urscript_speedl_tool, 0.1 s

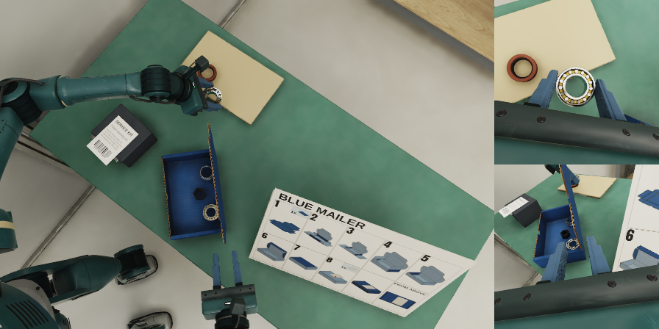R -48 897 -16, -12 42 90, 99 0 13, 30. L -91 970 399, 51 84 19, 35 1 -94, 55. Base. Camera 1058, 0 98 22, 100 0 0

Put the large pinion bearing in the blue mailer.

speedl(in_tool([0.000, 0.000, 0.000, 0.00, 0.00, 0.00]), a=5) # right
rq_move(184) # right
speedl(in_tool([-0.123, 0.186, -0.086, -0.15, -0.05, 0.34]), a=5) # left
rq_move(157) # left
set_base([0.000, 0.000, 0.00])
